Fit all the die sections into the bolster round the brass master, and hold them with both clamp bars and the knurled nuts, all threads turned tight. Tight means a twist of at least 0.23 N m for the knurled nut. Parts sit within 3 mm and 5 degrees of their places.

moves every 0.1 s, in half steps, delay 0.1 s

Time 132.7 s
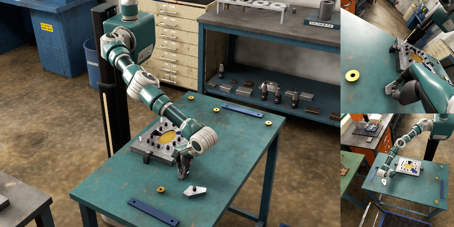C533 R504745532499600499444501583003t515533624i516559626m507544574r490540566l479539560e468676570

Rt500503499i500495498
R499500504t501508498i501492497m500500498r500500498l500500498
Rm500500497r500500497l501500497
Ri502491498m500500497
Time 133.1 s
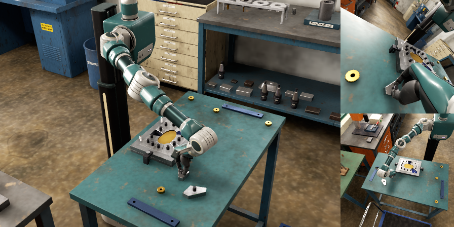C533 R504745531499600499444500583002t515534624i516557626m507544573r490541564l478539558e468676570

Rt501507498m500500497r500500497l501501497
Rm500500497r500500497
hold
Rt501509497i501490496m500500497r500500497l500500498
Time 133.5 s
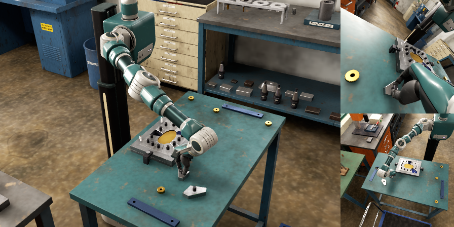C533 R504745532499600499444500583002t515534624i516557626m507544568r491540560l479540554e468676570

Rt501510497i501489496m500500497l500500498
R496498505m500500497r499501497l500500498
R498486506m500500497l500501498
R498472506
R497450508
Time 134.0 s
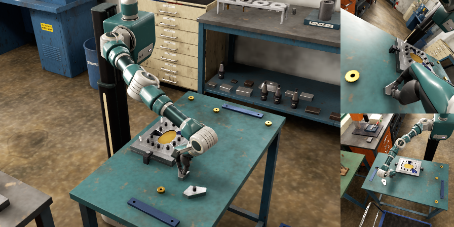C533 R504744531499600499444500583002t515534624i516557626m507544565r490541557l479541552e468676570

R493434513500496500500m500501498r500501499l500501499
R487436529500484500500
R480448550500472500500
R473460565500464500500
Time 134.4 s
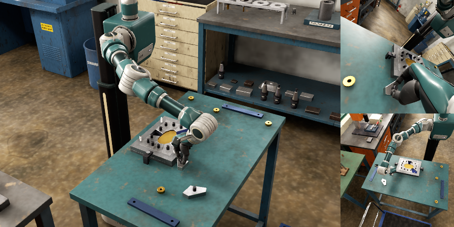C533 R502732536499600498436501577002t515534624i516557626m507545563r490542556l478542551e456664565

R465474579500452500500
R460488594502442501500
R455494607502434501500
R453496613502430501500e453484496
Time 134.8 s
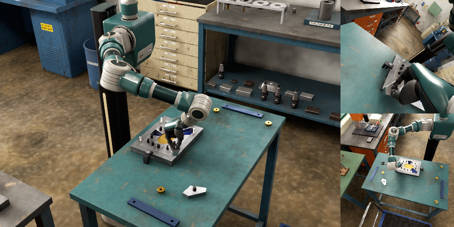C533 R495729551500600498414501552002t515534624i516557626m507545562r490542556l478542551e445659562

R452498617502428501500e463486497
R450498616501428503500e475492499
R451498614501428503500e485494499
R451500612501430503500e498498499
